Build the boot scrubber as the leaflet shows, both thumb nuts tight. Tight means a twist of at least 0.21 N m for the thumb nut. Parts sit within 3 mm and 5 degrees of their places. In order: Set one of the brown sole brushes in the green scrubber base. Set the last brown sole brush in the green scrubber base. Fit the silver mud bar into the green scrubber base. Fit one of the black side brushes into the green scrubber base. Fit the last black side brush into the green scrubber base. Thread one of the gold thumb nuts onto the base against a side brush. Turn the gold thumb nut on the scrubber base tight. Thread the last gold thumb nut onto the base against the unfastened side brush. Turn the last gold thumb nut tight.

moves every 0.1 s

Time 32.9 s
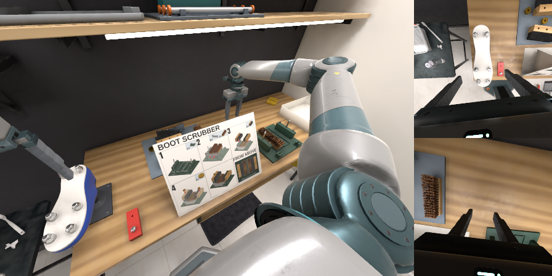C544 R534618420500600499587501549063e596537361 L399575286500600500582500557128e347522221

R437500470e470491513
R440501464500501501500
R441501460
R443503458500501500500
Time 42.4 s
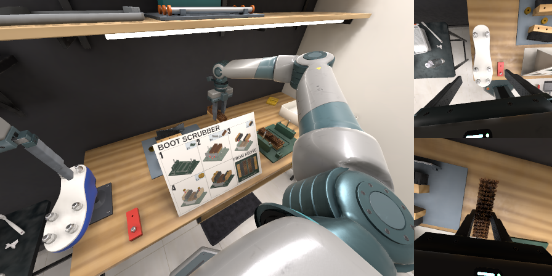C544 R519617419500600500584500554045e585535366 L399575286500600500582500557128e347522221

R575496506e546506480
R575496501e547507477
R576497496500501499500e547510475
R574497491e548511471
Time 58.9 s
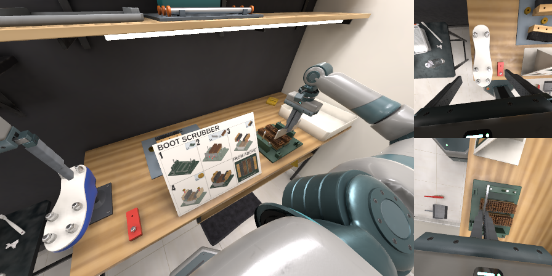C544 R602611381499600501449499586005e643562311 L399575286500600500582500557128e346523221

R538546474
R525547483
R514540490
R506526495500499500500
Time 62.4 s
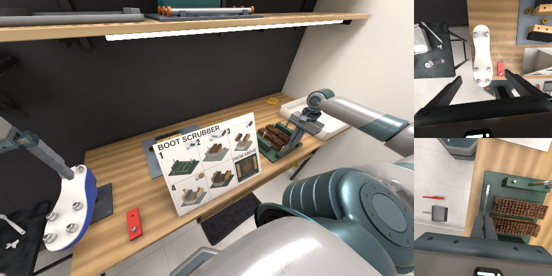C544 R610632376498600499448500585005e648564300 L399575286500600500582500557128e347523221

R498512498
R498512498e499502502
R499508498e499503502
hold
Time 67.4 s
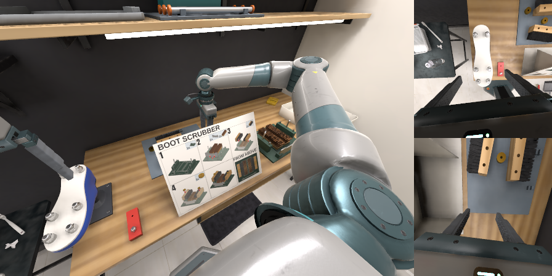C544 R496617384500600500462500592078e579538368 L399575286500600500582500557128e347522221

R438505459500503501500
R439505459
R439506460500502501500e436498509
R439509461500502500500
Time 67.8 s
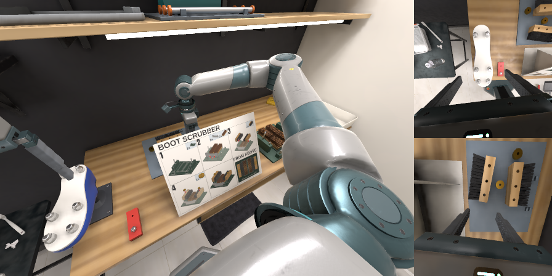C544 R476619372500600501464499593078e560537372 L399575286500600500582500557128e347522221

R442512462499502500500
R452516468499502501500
R465517476500502501500
R480512486500501501500
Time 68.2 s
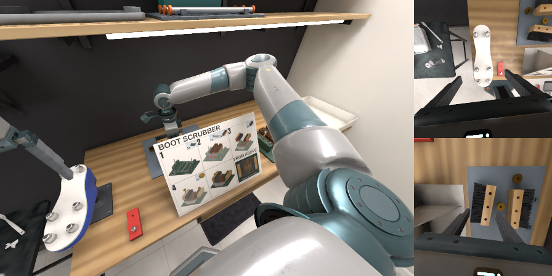C544 R460623362500600500466500594078e543539373 L400575286500600500582500557128e348522221

R491507493
hold
R500500499
hold
hold
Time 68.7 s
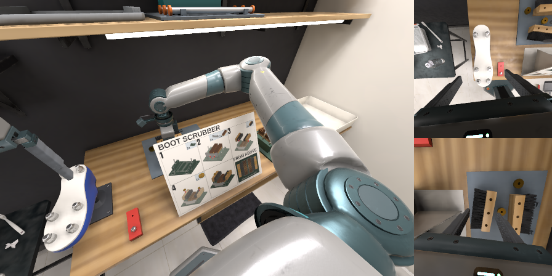C544 R458625360499600500467500594078e540540373 L400575286500600500582500557128e347522221

hold
hold
R502500500
hold
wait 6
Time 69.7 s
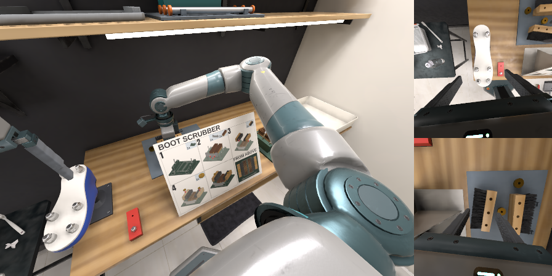C544 R458625360499600500467500594078e540540373 L400575286500600500582500557128e347522221

R500507498
R500516497
R500526497e491513500
R500530498
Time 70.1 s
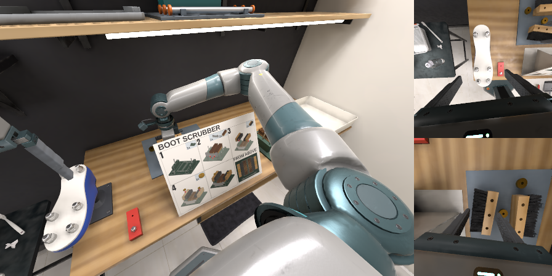C544 R458631360500600500467500594078e540542373 L400574286500600500582500557128e347522221

R500527499
R501521499
R501513499
hold
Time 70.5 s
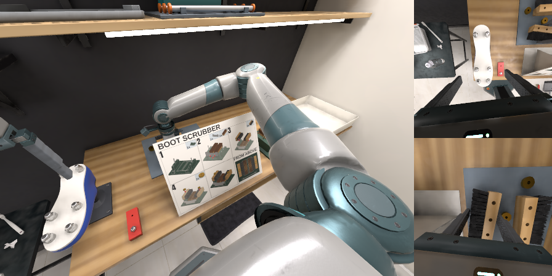C544 R458637360500600500467500594078e539545374 L400574286500600500582500557128e348522221

hold
hold
R501499499500500500460
R501499499500500500460
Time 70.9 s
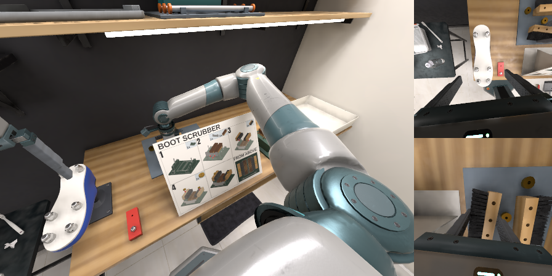C544 R458637360499600500467500594069e539546374 L400574286500600500582500557128e348522221

R501499499500500500460
R501499500500500500490
R500499500500500500490
R500499500500500500490
hold
R501499499
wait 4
R502483500
R505467503500501500500
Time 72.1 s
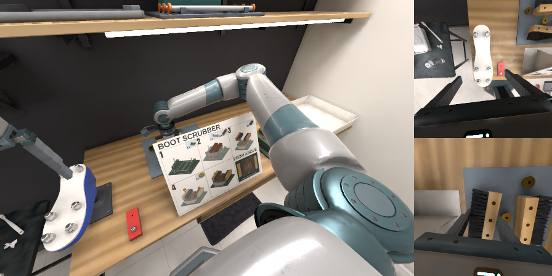C544 R458637360500600500467500594069e539545373 L400574286500600500582500557128e348522221

R513451510500504500500
R524446517500507500500e529473499
R536451527500510500500e540475498
R545460534500512500500e548481497
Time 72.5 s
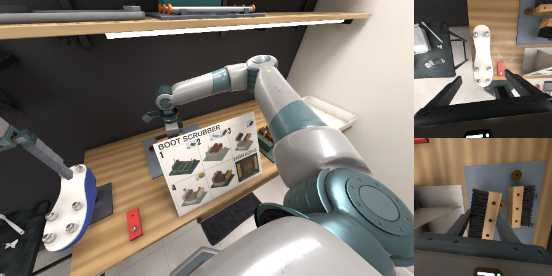C544 R464622365499600500472500596069e547538373 L400575286500600500582500557128e348522221

R552472538500514500500e551488495
R555479541500515499500
R557485542500516499500
R557488543500516499500
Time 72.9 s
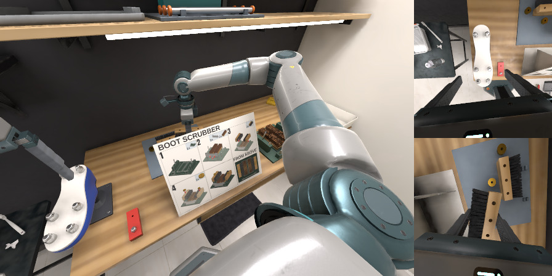C544 R480615377500600500488500599069e564535371 L399575286500600500582500557128e347522221

R557491543501516500500
R558492542501516500500e545502488
R560492541501517500500e543502487
R561492539500517500500e541503486
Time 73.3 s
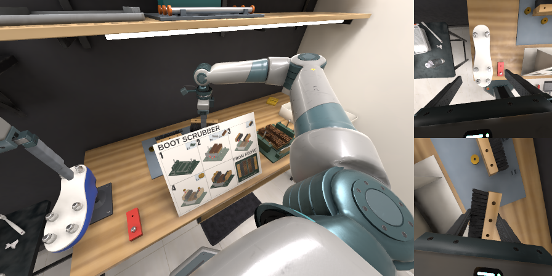C544 R495613389499600500503500600069e580536368 L399575286500600500582500557128e347522221

R563492536500517499500e540505485
R564492532500517499500e538503484
R565492528501517499500
R567491525501517500500
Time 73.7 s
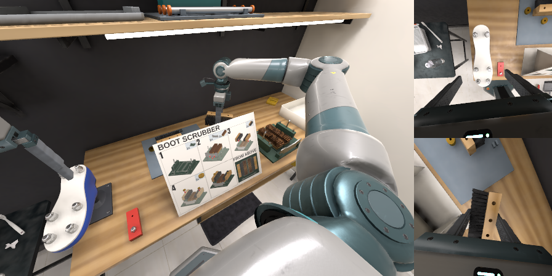C544 R518610402499600500524501597069e593537362 L399575286500600500582500557128e347522221

R569492521501517500500
R570492518500517500500
R570491514500517499500
R571491510500517499500
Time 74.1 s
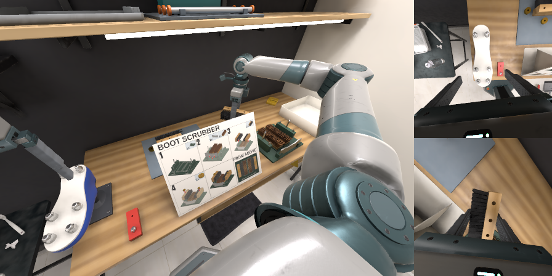C544 R537609409499600500540501592069e606540355 L399575286500600500582500557128e347522221

R571491506500517499500
R572492503500517499500
R572492499500517499500
R572492497500517499500
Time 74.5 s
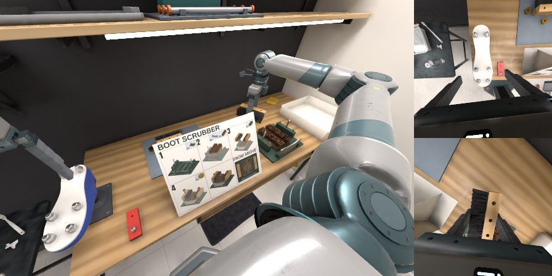C544 R562606411499600500558500581069e618544347 L399575286500600500582500557128e347522221

R571492494500517500500
R571492494500516500500
R572493494500516500500
R572494493500516499500
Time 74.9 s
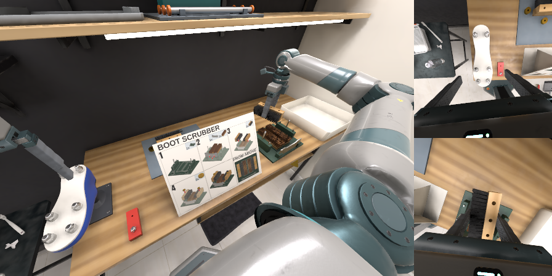C544 R585604410499600500572501570069e627548337 L399575286500600500582500557128e347522221

R572496494500516499500
R569499493500516499500
R557503494500513499500
R543507495501510499500
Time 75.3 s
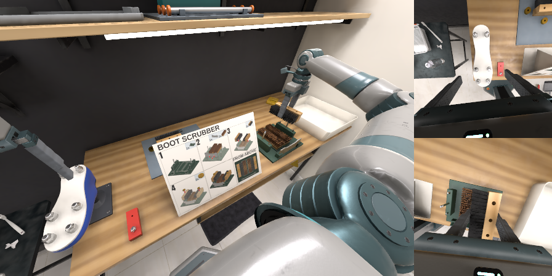C544 R606604409499600500583501556069e633551329 L399575286500600500582500557128e347523221

R526506496e504506493
Re502504497
hold
hold
